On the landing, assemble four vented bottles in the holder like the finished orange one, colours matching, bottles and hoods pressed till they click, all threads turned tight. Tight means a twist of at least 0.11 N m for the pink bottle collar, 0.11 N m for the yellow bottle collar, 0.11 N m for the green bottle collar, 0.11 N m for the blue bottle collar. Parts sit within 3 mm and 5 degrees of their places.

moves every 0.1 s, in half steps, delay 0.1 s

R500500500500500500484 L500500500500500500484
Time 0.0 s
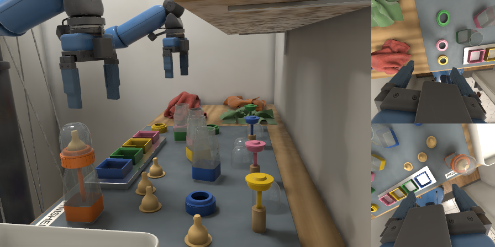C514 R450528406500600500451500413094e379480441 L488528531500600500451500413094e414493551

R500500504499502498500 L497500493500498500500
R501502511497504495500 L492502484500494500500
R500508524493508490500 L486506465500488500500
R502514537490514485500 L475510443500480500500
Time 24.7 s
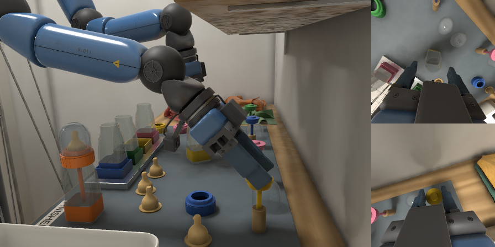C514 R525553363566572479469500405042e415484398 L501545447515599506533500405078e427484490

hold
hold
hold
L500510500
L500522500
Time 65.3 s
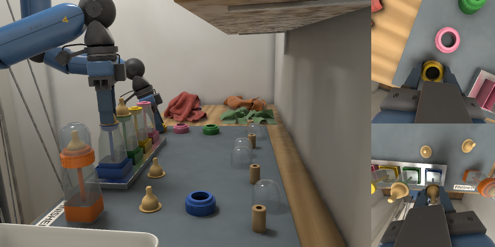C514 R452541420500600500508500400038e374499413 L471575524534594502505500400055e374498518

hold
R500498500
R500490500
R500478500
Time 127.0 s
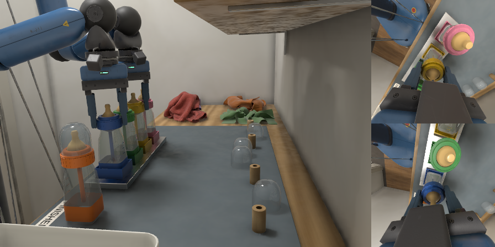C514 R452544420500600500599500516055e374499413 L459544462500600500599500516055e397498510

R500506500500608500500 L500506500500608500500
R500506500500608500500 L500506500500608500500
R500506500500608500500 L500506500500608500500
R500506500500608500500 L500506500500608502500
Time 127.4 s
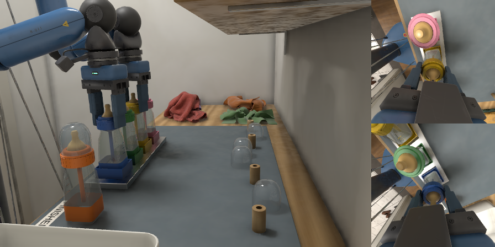C514 R452544420500600500579500439055e374499413 L459544462500600500579500439055e397498510

R500506500500608500500 L500506500500608500500
R500506500500608500500 L500506500500608500500
R500506500500608500500 L500506500500608502500
R500506500500608500500 L500506500500608502500
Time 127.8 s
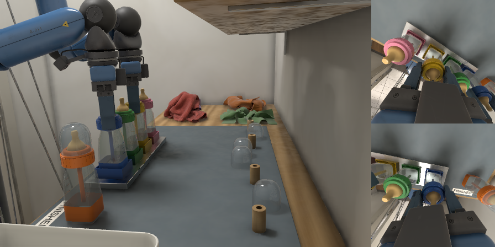C514 R452544420500600500510500400055e374499413 L459544462500600500510500400055e397498510

R502506500500608500500 L500506500500608500500
R502506500500608500500 L500506500500608500500
R500506500500608500500 L500506500500608500500
R500506500500608500500 L500506500500608500500
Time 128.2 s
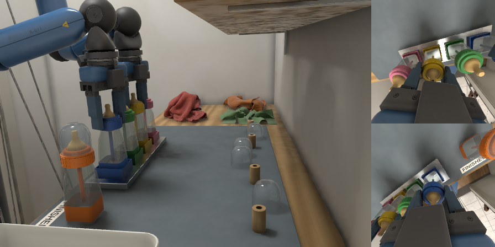C514 R452544421500600500434500425055e374499413 L459544462500600500434500425055e397498510

R500506500500608500500 L500506500500608500500
R500506500500608500500 L500506500500608500500
R500506500500608500500 L500506500500608500500
R500506498500608500500 L500506500500608500500
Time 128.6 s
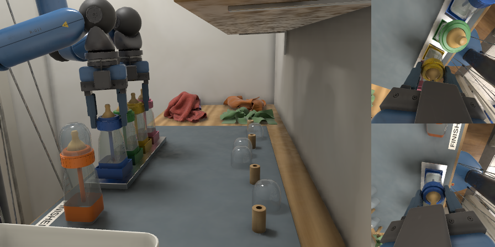C514 R452544421500600500400500497055e373499413 L459544462500600499400500497055e397498510

R500506498500608500500 L500506500500608500500
R500506500500610500500 L500506500500608500500
R500506500500606500500 L500506500500606500500
R500506500500596500500 L500506500500596500500
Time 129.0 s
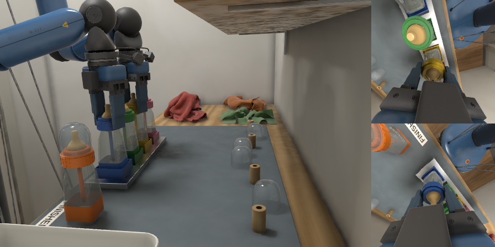C514 R452544421500600500423500564055e373499413 L459544462500600500423500564055e397498510

R500506500500582500510 L500506500500580500510
R500506500500548500500 L500506500500548500509
R500506500500516500500
L500506500500502500500
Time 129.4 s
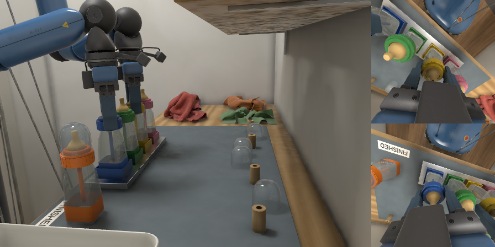C514 R452544421500600500471500596055e373499413 L459545462500600500471500596058e397498510

L500502500
hold
R498498500500494500500 L498498500500494500500
R498498500500466500500 L498498500500466500500
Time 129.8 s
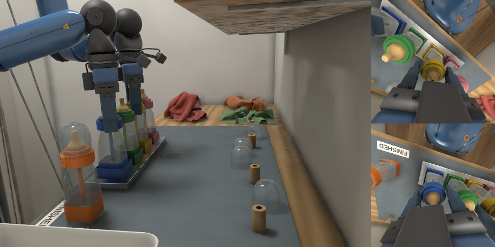C514 R452545420500600500471500596065e373499413 L459545462500600500471500596064e397498510

R498498500500434500500 L500500500500434500500
R500500500500410500500 L500500500500410500500
R500500500500398500500 L500500500500398500500
R500500500500394500500 L500500500500394500500
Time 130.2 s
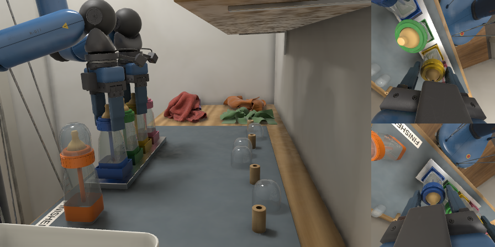C514 R452545421500600500426500567065e373499413 L459545462500600500426500567064e397498511

R500498500500392500500 L500500500500392500500
R500498500500392500500 L500498500500390500500
R500498500500392500500 L500498500500390500500
R500500500500392500500 L500500500500392500500
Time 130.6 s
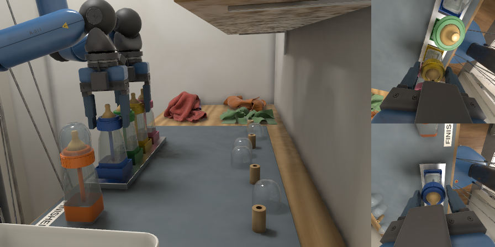C514 R452545421500600500400500502065e373499413 L459545462500600500400500502064e397498511

R500500500500390500500 L500500500500392500500
R500500500500390500500 L500500500500392500500
R500500500498392500500 L500498500500392500500
R500498500498394500500 L500498500500392500500
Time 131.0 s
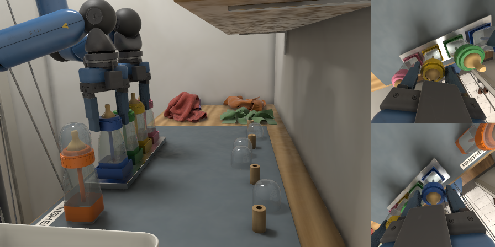C514 R452545421500600500431500428065e373499413 L459545462500600500431500428064e397498511

R500498500500392500500 L500500500500392500500
R500500500500392500500 L500500500500392500500
R500500500500392500500 L500498500500394500500
R498500500500392500500 L500498500500392500500
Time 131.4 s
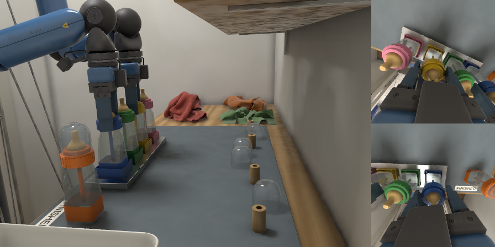C514 R452545420500600500505500400065e373499413 L459545462500600500505500400064e397498511

R500498500500392500500 L498500500500392500500
R500498500500392500500 L498500500500392500500
R500500500498392500500 L500500500500392500500
R500500500498392500500 L500498500500392500500
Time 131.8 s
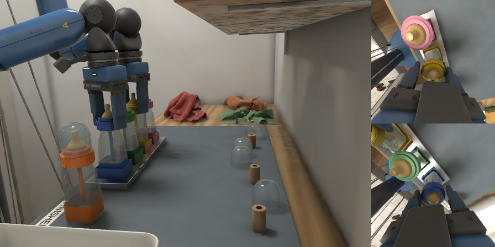C514 R452544420500600500583500444065e373499413 L459545462500600500583500444064e397498510

R500500500500392500500 L500498500500392500500
R500498500500392500500 L500500500500392500500
R498498500500394500500 L500500500500394500500
R498500500500404500500 L500498500500404500500
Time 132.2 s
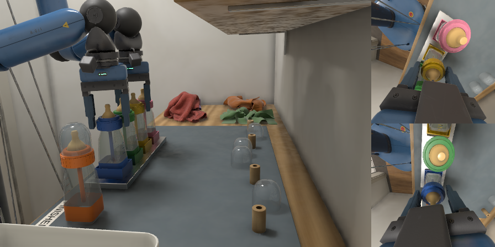C514 R452544420500600500599500512065e373499413 L459545462500600500599500512064e397498510

R500500500500420500500 L500498500500420498500
R500500500500452500500 L500500500500452498500
hold
hold
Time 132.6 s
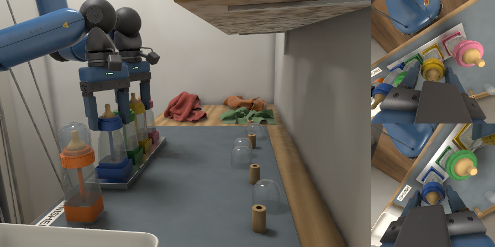C514 R452544421500600500576500565065e373499413 L459544462500600500576500565064e397498510

R500498500500500500488 L500500500500500500488
hold
hold
R500500500
R500500500500500500497
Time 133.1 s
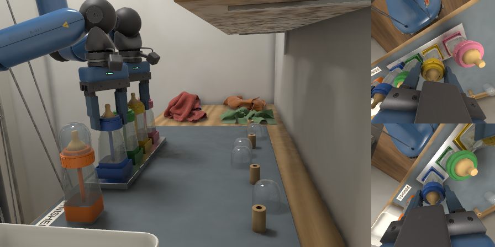C514 R452544420500600500576500565055e373499413 L459545462500600500576500565056e397498510

hold
R500500500500500500497 L498498500500500500496
R500500500500500500497
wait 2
R500500500500536500500 L498500500500534500500
R500502500500572500500 L500500500500570500500
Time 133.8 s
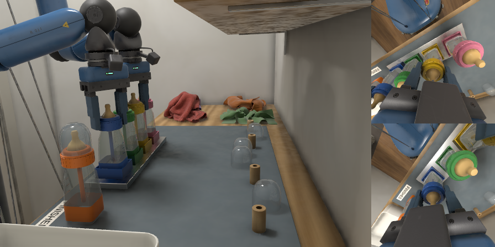C514 R452544420500600500578500562055e373499413 L459545462500600500578500563055e397498511

R500502500500590500500 L500500500500592502500
R500502500500602500500 L500500500500602500500
R500502500500608500500 L498500500500608500500
R500502500500608500500 L500502500500608502500
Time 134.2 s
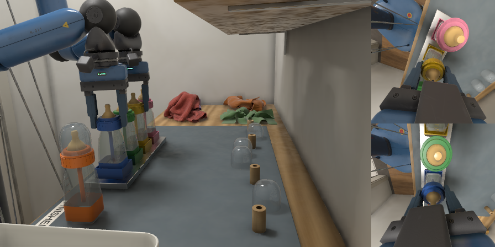C514 R452544421500600500600500496055e373499413 L459545462500600500600500496055e397498511

R500502500500608500500 L500502500500608500500
R500502500500608500500 L498502500500608500500
R500502500500608500500 L500502500500608500500
R500502500500608500500 L500502500500608500500
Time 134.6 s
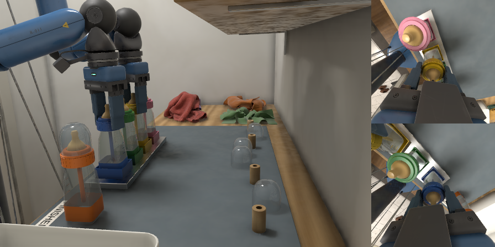C514 R452545420500600500565500424055e373499413 L459545462500600500565500424055e397498511

R500502500500608500500 L500502500500608500500
R500502500500608500500 L500502500500608500500
R500502500500608500500 L500502500500608500500
R500502500500608500500 L500502500500608500500
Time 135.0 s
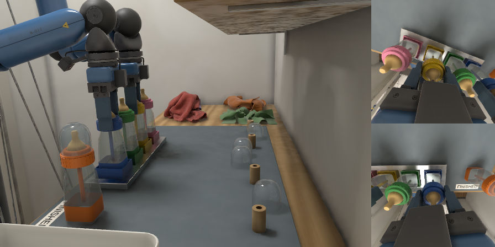C514 R452545420500600500489500401055e373499413 L459545462500600500489500401055e397498511

R500502500500608500500 L500502500500608500500
R500502500500608500500 L500502500500608500500
R500502500500608500500 L500502500500608500500
R500502500500608500500 L500502500500608500500
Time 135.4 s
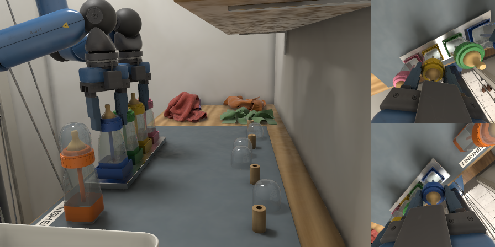C514 R452545420500600500420500440055e373499413 L459545462500600500420500440055e397498511

R500502500500608500500 L500502500500608500500
R500502500500608500500 L500502500500608500500
R500502500500608500500 L500502500500608500500
R500502500500608500500 L500502500500608500500
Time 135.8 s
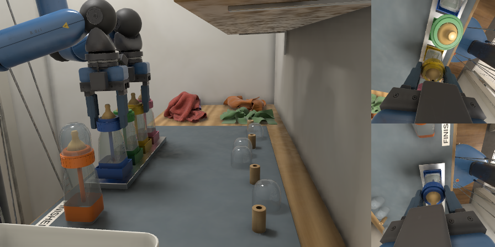C514 R452545420500600500402500518055e373499413 L459545462500600500402500518055e397498510

R500502500500608500500 L500502500500608500500
R500502500500606500500 L500502500500606500500
R500502500500596500500 L500502500500596500500
R500502500500580500510 L498500500500582500510
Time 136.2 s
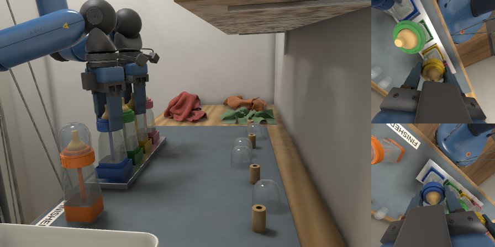C514 R452545420500600500444500583055e373499413 L459545462500600500444500583055e397498510

R500502500500548500500 L498500500500548500509
L500500500500516500500
hold
R500500500500494500500 L500500500500494500500
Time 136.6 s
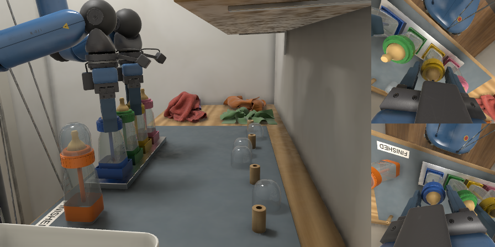C514 R452545420500600500471500596065e373499413 L459545462500600500471500596065e397498511

R500500500500468500500 L500500500500466500500
R500500500500436500500 L500500500500436500500
R500500500500412500500 L500498500500414500500
R500498500500402500500 L500498500500402500500
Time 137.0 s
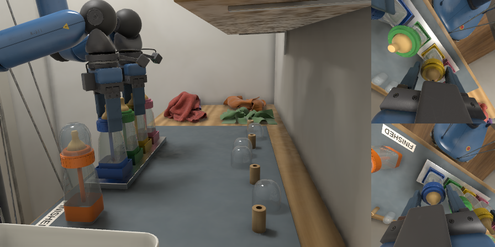C514 R452545420500600500448500586065e373499413 L459545462500600500448500586064e397498511

R500498500500396500500 L500500500500396500500
R500500500500396500500 L500500500500394500500
R498500500500396500500 L500500500500396500500
R498500500500396500500 L500500500500396500500
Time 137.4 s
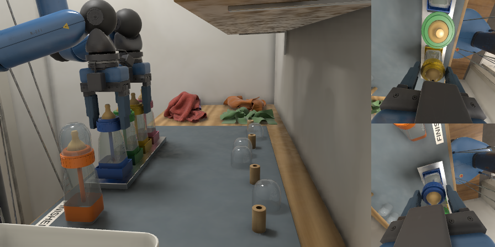C514 R452545420500600500401500516065e373499413 L459545462500600500401500516064e397498511

R500498500500396500500 L498500500500396500500
R500498500500396500500 L498498500500396500500
R500500500500396500500 L500498500500396500500
R500500500500396500500 L500500500500396500500
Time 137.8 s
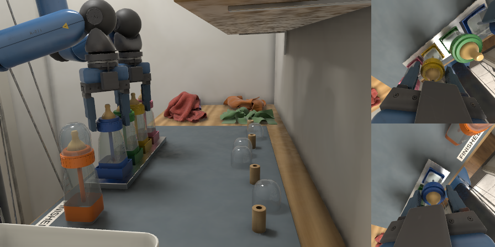C514 R452545420500600500419500441065e373499413 L459545462500600500419500441064e397498511

R500500500500396500500 L500500500500396500500
R500498500500396500500 L500500500500396500500
R500498500500396500500 L500498500500396500500
R500500500500394500500 L500498500500396500500
